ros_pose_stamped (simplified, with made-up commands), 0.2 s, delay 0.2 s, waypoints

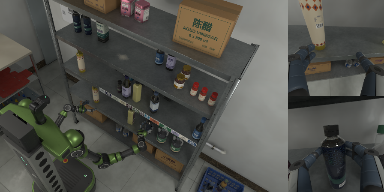R 715 -456 739, 100 0 0, 0 -100 0, 53, tips 0 -42 145, 12 29 146, -12 29 145. L 601 136 688, 92 -18 -34, -19 -98 0, 105, tips 0 61 146, 12 -61 147, -12 -61 147. Base. Camera -379 -951 2442, 59 31 -74, 54 -84 8
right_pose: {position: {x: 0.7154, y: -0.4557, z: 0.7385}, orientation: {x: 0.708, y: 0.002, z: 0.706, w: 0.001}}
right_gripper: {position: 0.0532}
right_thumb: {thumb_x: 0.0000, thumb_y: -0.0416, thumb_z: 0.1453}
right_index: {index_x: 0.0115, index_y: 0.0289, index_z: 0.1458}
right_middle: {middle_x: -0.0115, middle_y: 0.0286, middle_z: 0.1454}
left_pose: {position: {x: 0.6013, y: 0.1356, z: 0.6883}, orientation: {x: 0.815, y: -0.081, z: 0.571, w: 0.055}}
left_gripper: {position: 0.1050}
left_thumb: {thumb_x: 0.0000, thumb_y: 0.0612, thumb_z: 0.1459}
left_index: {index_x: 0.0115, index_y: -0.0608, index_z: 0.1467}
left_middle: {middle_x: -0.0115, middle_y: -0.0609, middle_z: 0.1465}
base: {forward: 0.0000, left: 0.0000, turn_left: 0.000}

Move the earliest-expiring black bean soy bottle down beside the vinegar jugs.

right_pose: {position: {x: 0.7153, y: -0.4554, z: 0.7374}, orientation: {x: 0.708, y: 0.002, z: 0.706, w: 0.000}}
right_gripper: {position: 0.0582}
right_thumb: {thumb_x: 0.0000, thumb_y: -0.0449, thumb_z: 0.1455}
right_index: {index_x: 0.0115, index_y: 0.0321, index_z: 0.1461}
right_middle: {middle_x: -0.0115, middle_y: 0.0318, middle_z: 0.1455}
left_pose: {position: {x: 0.6014, y: 0.1359, z: 0.6882}, orientation: {x: 0.816, y: -0.077, z: 0.571, w: 0.053}}
left_gripper: {position: 0.1047}
left_thumb: {thumb_x: 0.0000, thumb_y: 0.0612, thumb_z: 0.1460}
left_index: {index_x: 0.0115, index_y: -0.0609, index_z: 0.1468}
left_middle: {middle_x: -0.0115, middle_y: -0.0606, middle_z: 0.1465}
base: {forward: 0.0000, left: 0.0005, turn_left: 0.000}
